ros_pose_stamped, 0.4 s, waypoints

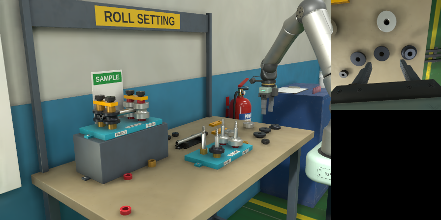R -254 -401 959, 0 0 -100, -100 0 0, 69. Base. Camera 1135 193 1272, -72 -66 -20, -67 74 -3
pose: {position: {x: -0.2543, y: -0.4014, z: 0.9593}, orientation: {x: -0.707, y: 0.707, z: 0.000, w: 0.002}}
gripper: {position: 0.0688}
base: {forward: 0.0000, left: 0.0000, turn_left: 0.000}

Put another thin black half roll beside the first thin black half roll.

pose: {position: {x: -0.3418, y: -0.3923, z: 0.9032}, orientation: {x: -0.706, y: 0.708, z: 0.000, w: 0.000}}
base: {forward: -0.0001, left: 0.0000, turn_left: 0.000}
